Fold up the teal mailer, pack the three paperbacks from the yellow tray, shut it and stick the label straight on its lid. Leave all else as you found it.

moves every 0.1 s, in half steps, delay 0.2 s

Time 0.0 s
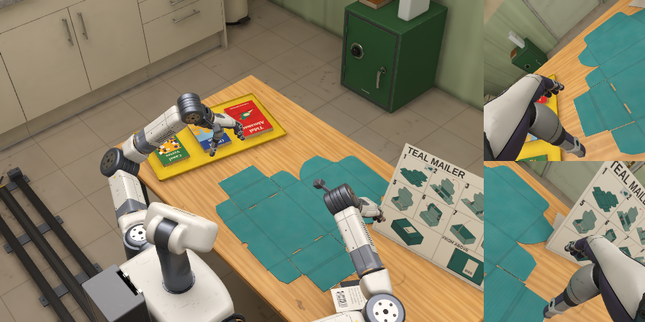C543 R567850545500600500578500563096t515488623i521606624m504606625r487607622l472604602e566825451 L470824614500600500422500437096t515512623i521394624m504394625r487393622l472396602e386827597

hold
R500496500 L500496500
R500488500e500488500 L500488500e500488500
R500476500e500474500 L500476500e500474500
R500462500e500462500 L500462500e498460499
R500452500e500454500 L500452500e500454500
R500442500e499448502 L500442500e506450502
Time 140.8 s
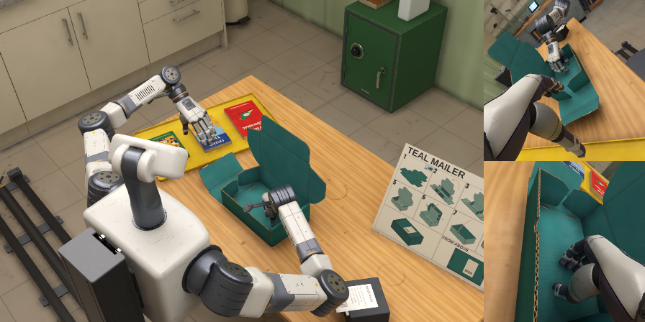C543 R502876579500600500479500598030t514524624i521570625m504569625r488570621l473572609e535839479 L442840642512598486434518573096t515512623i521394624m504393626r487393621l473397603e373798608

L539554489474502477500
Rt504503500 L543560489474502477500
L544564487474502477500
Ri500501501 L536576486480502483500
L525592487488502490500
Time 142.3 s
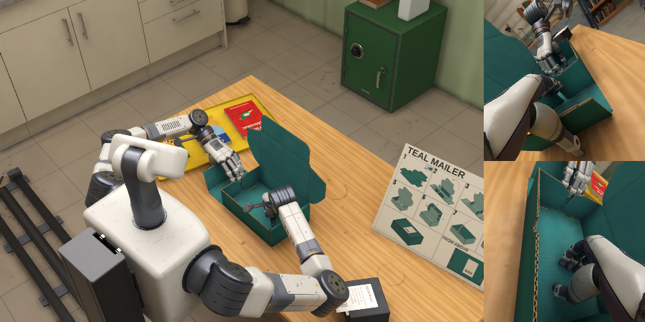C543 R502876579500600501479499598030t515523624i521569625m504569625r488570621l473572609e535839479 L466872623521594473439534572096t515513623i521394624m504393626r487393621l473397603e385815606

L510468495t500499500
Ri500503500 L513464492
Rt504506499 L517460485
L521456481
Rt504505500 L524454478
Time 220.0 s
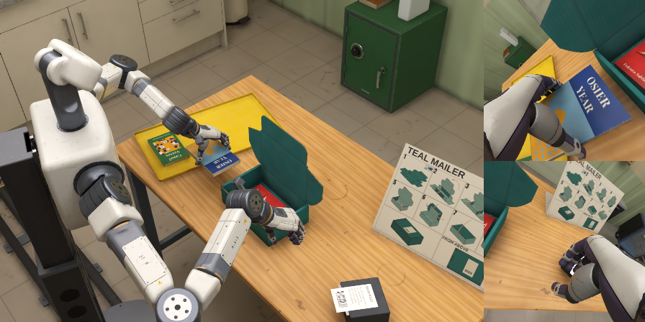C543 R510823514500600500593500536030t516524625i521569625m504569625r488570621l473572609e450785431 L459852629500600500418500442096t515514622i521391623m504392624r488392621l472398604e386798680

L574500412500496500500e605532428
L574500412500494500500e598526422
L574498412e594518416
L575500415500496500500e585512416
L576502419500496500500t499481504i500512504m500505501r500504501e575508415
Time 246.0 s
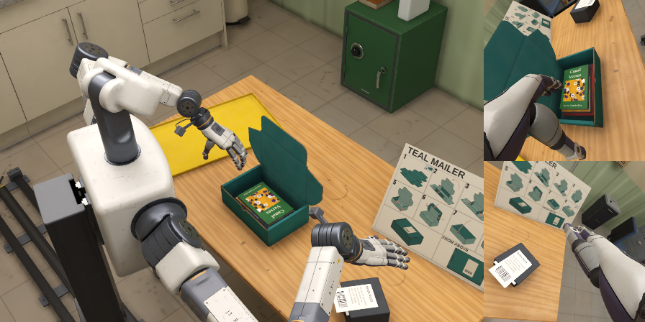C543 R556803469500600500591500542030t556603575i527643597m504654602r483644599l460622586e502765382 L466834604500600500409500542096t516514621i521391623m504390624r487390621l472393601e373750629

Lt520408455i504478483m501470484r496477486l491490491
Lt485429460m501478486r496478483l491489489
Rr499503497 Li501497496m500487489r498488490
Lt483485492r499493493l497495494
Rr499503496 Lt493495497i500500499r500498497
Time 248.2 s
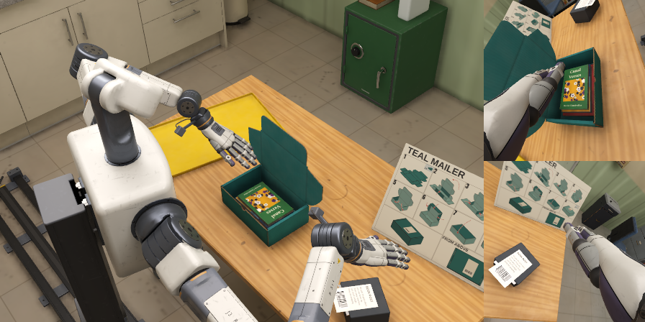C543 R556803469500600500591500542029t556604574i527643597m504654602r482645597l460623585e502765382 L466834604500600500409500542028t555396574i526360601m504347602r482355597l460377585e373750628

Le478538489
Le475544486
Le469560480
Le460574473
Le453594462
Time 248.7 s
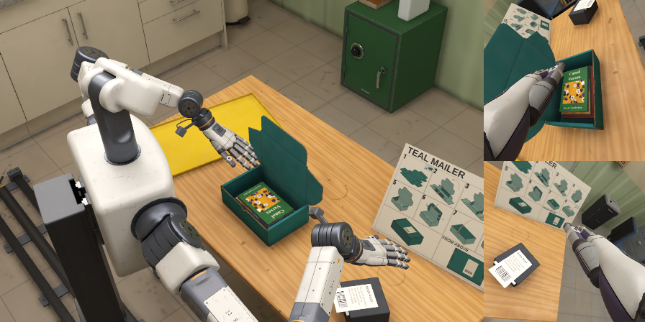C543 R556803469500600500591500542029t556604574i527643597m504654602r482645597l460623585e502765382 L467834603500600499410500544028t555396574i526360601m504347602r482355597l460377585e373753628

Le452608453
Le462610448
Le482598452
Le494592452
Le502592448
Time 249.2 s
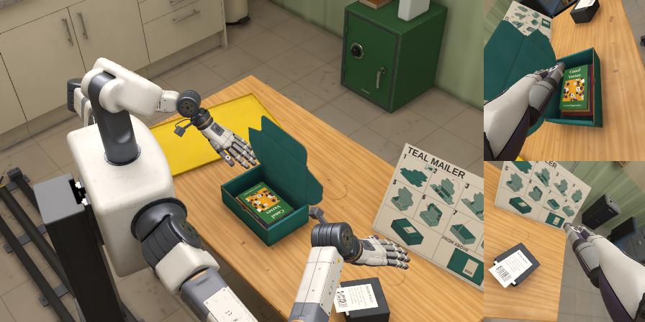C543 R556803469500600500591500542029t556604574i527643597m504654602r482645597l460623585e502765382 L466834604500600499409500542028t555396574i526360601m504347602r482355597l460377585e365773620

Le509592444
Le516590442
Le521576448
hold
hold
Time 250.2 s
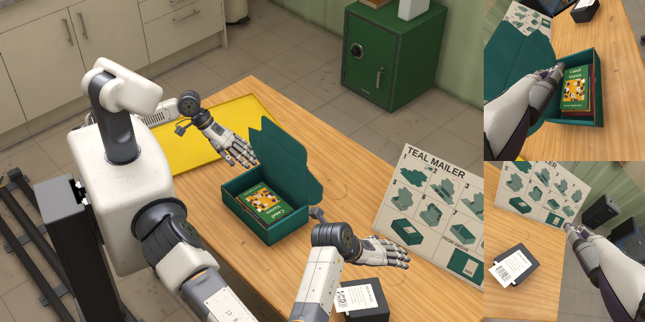C543 R555804470499600501591500542029t556604574i527643597m504654602r482645597l460623585e502765382 L466833604500600500409500542028t555396574i526360601m504347602r482355597l460377585e368802603

R462522555523498520500 L509480492495490494500
R454524565526498523500 L511476491494490492500
R450526570529498526500 L513474492492488491500
R447530575531498527500 L513474492492488491500
R447530575531498527500 L513472492492486491500
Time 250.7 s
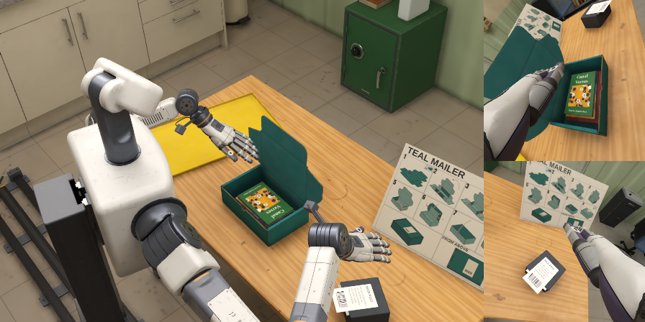C543 R545809485482596521589507544029t556604574i527643597m504654602r482645597l460623585e504773386 L469828602506600495406508534028t555396574i526360601m504347602r482355597l460377585e368804601

R447530575531498527500 L513472492492486491500
R447530575531498527500 L511474491492486491500
R446530577531498527500 L511474491494488492500
R446532577531498527500 L514472490495488490500
R447532575531498527500 L516472490493488489500
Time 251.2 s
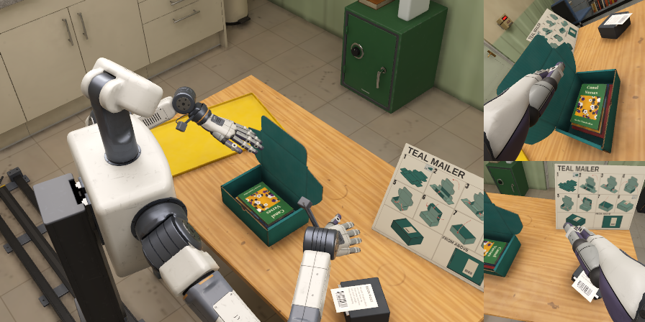C543 R530816505460580544586516549029t556604574i527643597m504654602r482645597l460623585e503786393 L473821600515598490404516522028t555396574i526360601m504347602r482355597l460377585e368806598

R447532575531498527500 L515474492492486491500
R446532577531500527500 L516474495492486491500
R446532577530500524500 L520474496492488491500
R444534577530498524500 L525474500492488491500
R446534577531498527500 L532476506494488492500
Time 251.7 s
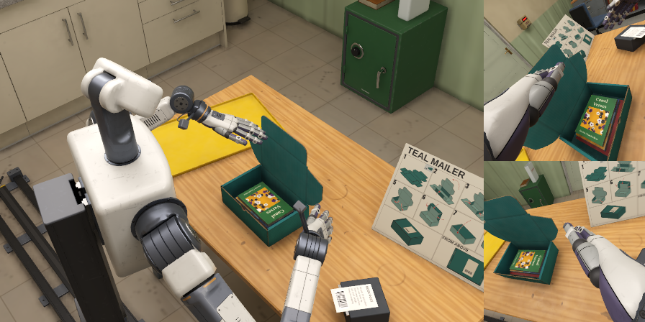C543 R516823525443555562581521555029t556604574i527643597m504654602r482645597l460623585e498802403 L477814598524596486404525510028t555396574i526360601m504347602r482355597l460377585e370809596

R445534579531498527500e470554554 L538482512496490492500
R445534579529500526500 L540490519497492495500
R447534588528500524500 L543496524497496497500
R451534596524500522500 L542500528e542504513
R463528597519498514500 L538502527
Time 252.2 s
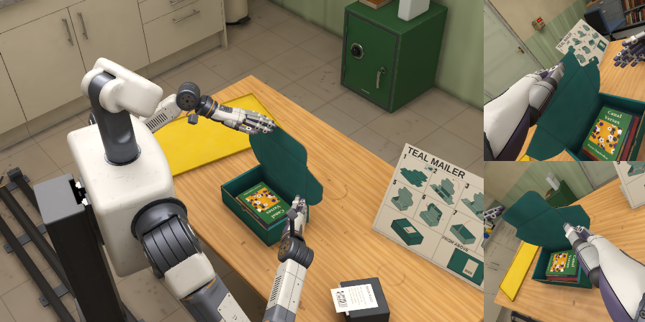C543 R503829543434526570575523562029t556604574i527643597m504654602r482645597l460623585e492813414 L485810600529594485405530502028t555396574i526360601m504347602r482355597l460377585e377811597

R477522591508500507500 L534502525
R488514576 L527502519
R494510557 L520500515
R497506530500500500500 L510502507
R501502511
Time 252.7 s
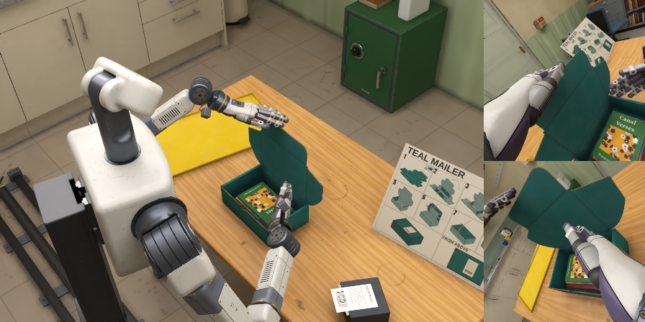C543 R496835565432512572572523565029t556604574i527643597m504654602r482645597l460623585e486822434 L494811606530594484405530502028t555396574i526360601m504347602r482355597l460377585e386811601

hold
R500500500
hold
R506500506
R519500519
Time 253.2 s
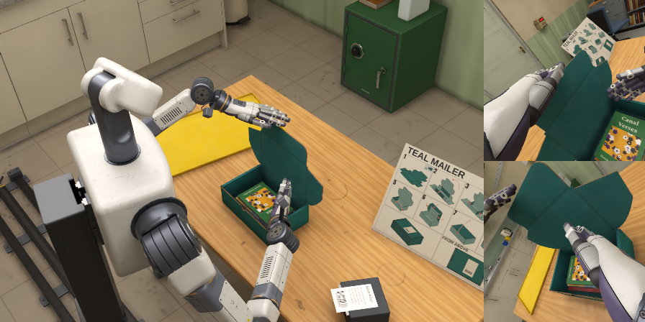C543 R496835568432512572572523565029t556604574i527643597m504654602r482645597l460623585e486823439 L495811607530594484405531502028t555396574i526360601m504347602r482355597l460377585e387811601

R529500526 L498508499
R529500526 L496522499
R523502520 L494532498
R516500516 L493534496
R510500509 L493532496i500498497
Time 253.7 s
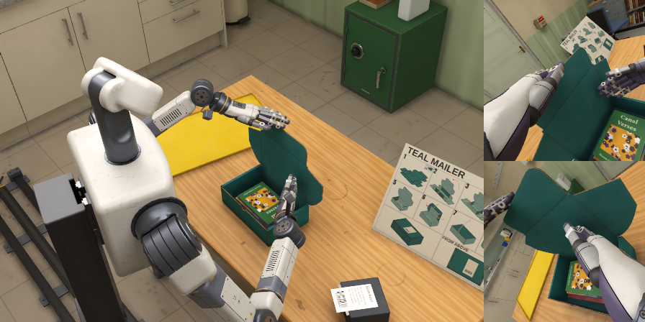C543 R501835573431512572572523565029t556604574i527643597m504653602r482645597l460623585e489822445 L494814607530594484405531501029t555396574i526358599m504347602r482355597l460377585e385812600

L495532496i500503503
Rm501503497 L495536496502500501500i501504504
Rm502503496 L490538493508500496500i501504505
Rm502503496 L483538488509500497500
L481534488506502502500i500506506m500502502
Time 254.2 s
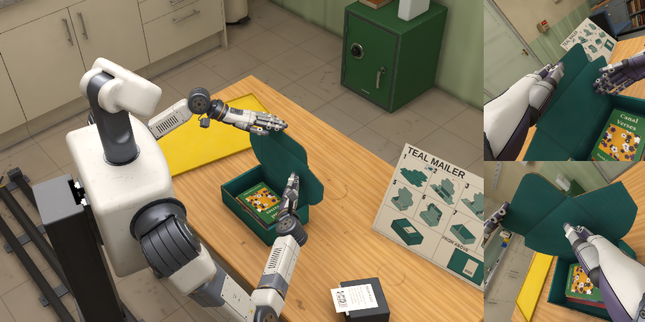C543 R502835574432512572573523565028t556604574i527643597m503651605r482645597l460623585e489822446 L493818606537592487407537502033t555396574i527352591m505345600r482355597l460377584e381814594

Rm502504495 L481532488503502505500i500506506
L483534488502500507500i500507507m500503503
Rm503504495 L483536488503500505500i500507506l500501502
Rm502504495 L481536486503500503500m499502503
Rm502504496 L481536486504500501500i499506505m499502503
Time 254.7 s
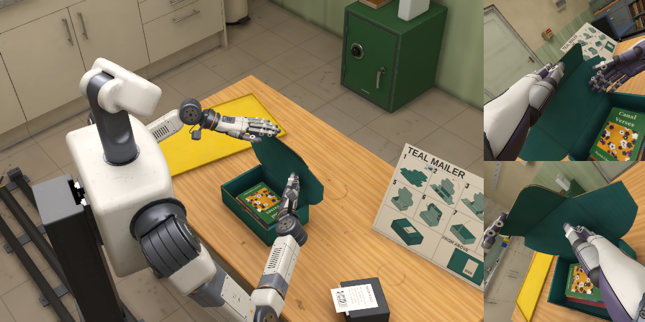C543 R502835574432512572573523565029t556604574i527643597m504652603r482645597l460623585e489822446 L489821603542590491409542503032t555396574i528352591m505347601r482355597l460377584e374815589

R502500501 L480538485507500498500i499504503m499500500l500503503e470506461
L482546490509500492500i498504504m500499499l500504504e470506457
L489552494510502488500i498504505m500498498l500503502e473504460
R498500493m501503496 L496556499510502488500i499505506l500500499
R487500475m501503496 L500556500509500490500i499505506l500497496
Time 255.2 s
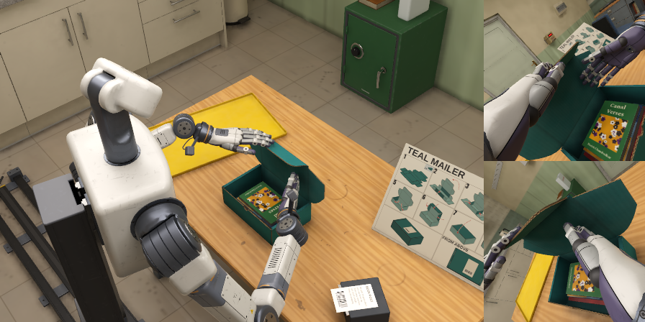C543 R502835574432512572572523565030t556604574i527643597m505655601r482645597l460623585e489822446 L484831600548588497413548507031t555396574i527355592m504346602r482355597l460380589e365817578

R479498453499500497500m500499500 L501544503506498494500i499505507
R475494433497498495500m499497503 L502526501i498505507m500499499l500498499
R489484423498496487500m498497504 L502512501501500503500i498505507m500499499l500499499
R508476423495492475500 Li498505506l500501501
R524468432492490466500 L501506503i498505506l500500499
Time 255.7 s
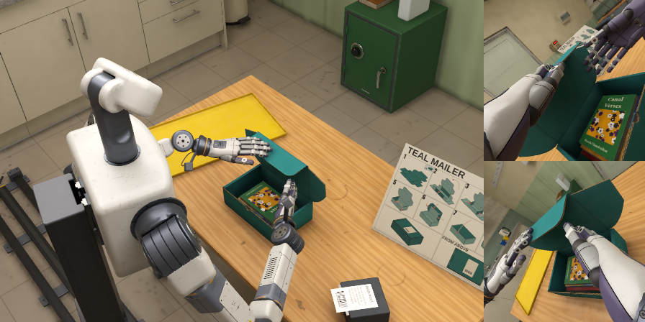C543 R498834564432515571573521565030t556604574i527643597m505654600r482645597l460623585e488822437 L484838600554584501416554509031t555396574i527356595m504345600r482354596l460376584e363817574

R530464445491488463500 Li498506506r501501502l500501500
R532466458492488466500 Lr500501501l500499499
R532468472492488466500 Li499504505
R529470482491490463500 Lr500499498
R528468490491490463500 Lr500499499l499498497
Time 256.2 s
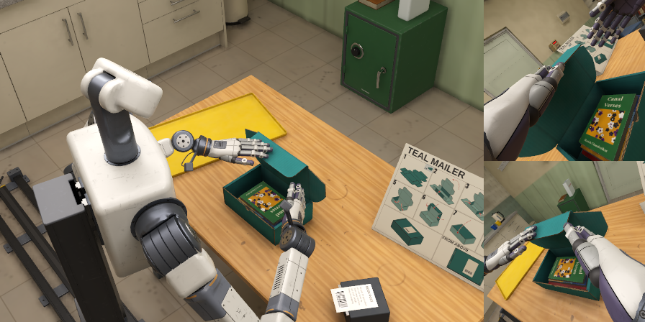C543 R504827548434539564571505570030t556604574i527643597m504654602r482645597l460623585e495815422 L484838600554584501416553509029t555396574i526359599m504344600r482355598l460377586e363817574

R528472496493490464500 Li499501502
R529474503493488464500 Lr500499499
R524480510493490464500 Lr500500499l500499498
R522484517493490464500 Li500502502r500500499
R516492528493492464500 Li500502501r500500499l500500501
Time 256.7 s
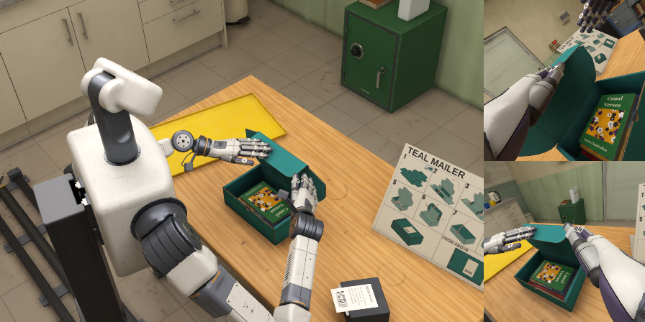C543 R512821547445563555563489577030t556604574i527643597m504654602r482645597l460623585e504808421 L484839600554584501416553509030t555396574i526357598m504344600r482354597l460377585e363817574

R513500540493492462500 Lr500500498l500500499
R509508551495492463500 L501506503499500502500i500500499r500500498l500498498
R507514559498492461500 Li500499498r500499497l500500499
R503516562498494461500 Li500499497r500499496
R503518564496494461500 Lr499498495l500501501
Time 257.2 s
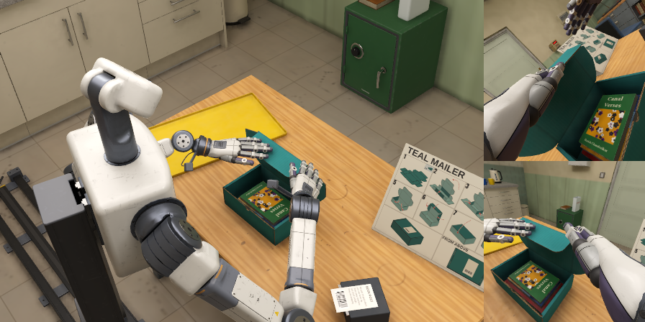C543 R516821555464580547551475582030t556604574i527643597m504654602r482645597l460623585e509806431 L484838600554584501416554509029t555396574i526359600m504344600r483355598l460376584e363817574

R503518564496494461500 Li500500498r499498495
R503518562498494461500 Lr499497494l500501501
R500518559497494463500 Li500503503r500500501
R501516555498494468500 Lm500502502r501502505l500501502
R502514547498494472500 Lm500501500r501503506l500501502
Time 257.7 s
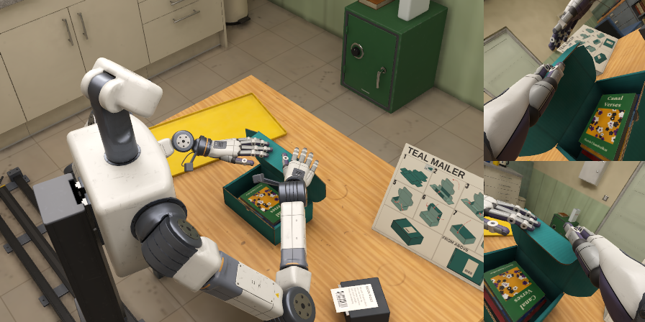C543 R518826571490589544536462585030t556604574i527643597m504654602r482645597l460623585e510808446 L484839600554584501416553509031t555396574i527356595m504344600r482352591l460376584e363817574

R503512537499496477500 Lm500501500
R501508523499498485500 Lm500502502r500502502l500502502
R500504513 L500504500r500502502
Li499503503r500502502
Li499502503r500502502
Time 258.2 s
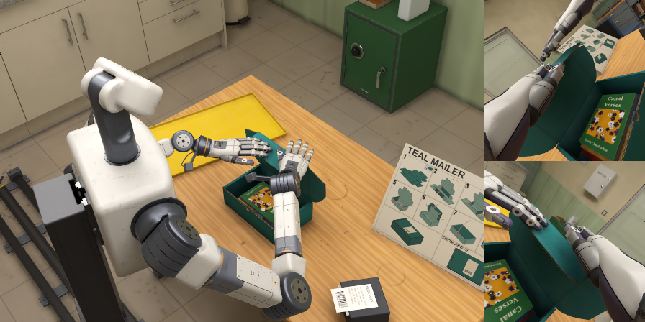C543 R518829580506591542524458587030t556604574i527643597m504654602r482645597l460623585e508808456 L484838600554584501416554509030t555396574i527357596m504346600r482354596l460377585e363817574

Li499502503m500501502r500502502
Li499502503r500502502
Li499503504r500502503
Lm500501500
R504502501 Li499502503m500500499
Li499501501m500501500
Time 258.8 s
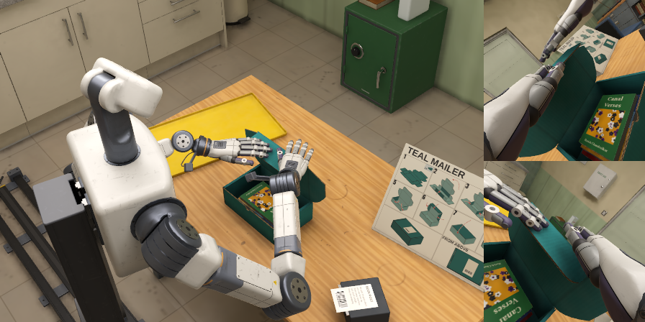C543 R518829580506591542524458587030t556604574i527643597m504654602r482645597l460623585e508808457 L484838600554584501416554509030t555396574i527357597m504346602r482355597l460377585e363817574

Li499500501m500501501
hold
Lm500500501
R499502502 Li499503504
R500512500500496500500 Li499504504
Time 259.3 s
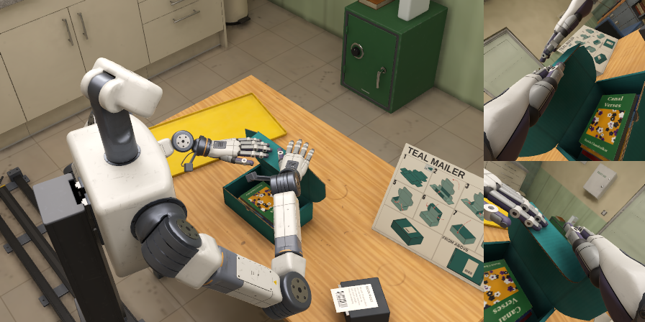C543 R519829580506591542524458587030t556604574i527643597m504654602r482645597l460623585e508808457 L484838600554584501416554509030t555396574i526357597m504346601r482355597l460377585e363817574

R502522501500492500500 Li500501500m500501501
R504528499500490500500e517484493 Li500503502
R504528501500490500500 Li500500499
R500532500
R498534499
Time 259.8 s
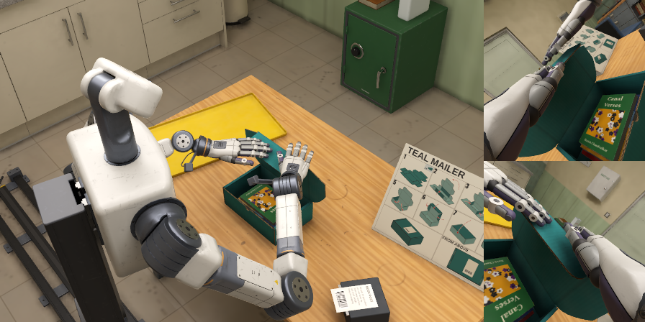C543 R519832580505591542521458588030t556604574i527643597m504654602r482645597l460623585e510807456 L484838600554584501416554509029t555396574i526358598m504346602r482355597l460377585e363817574

R496534499500498500500 Li500501501
R500530500 L501504498i500501502
R507526504i500497504 L501500490493496510500
R514522509 L502496482486492517500i500499499
R519522512t499499502 L503494476484490522500r501502502
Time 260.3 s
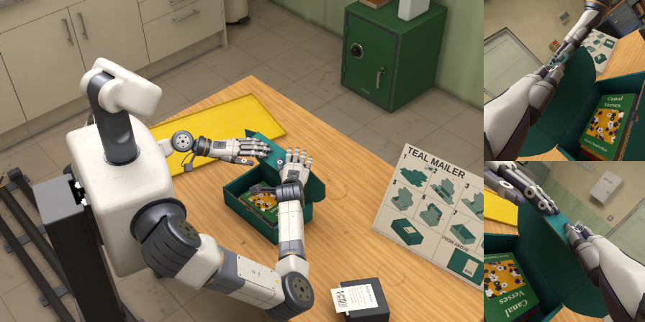C543 R519838580504590544517456588031t556604573i527647592m504654601r482645597l460623585e510807455 L484838599554584502416554509029t555396574i526358597m504346602r482355597l460377585e363817574

R522522516i500495506m500499501 L503496476484490522500l500501500
R522522516i500494507 L509506490486494519500
R519520514i500494508 L517516507489498515500r502503503l500500499
R513520511t499500501i500492509m500498502 L522522517489502513500r502504504
Rt500500499i500491510 L523524520489502513500l500499499
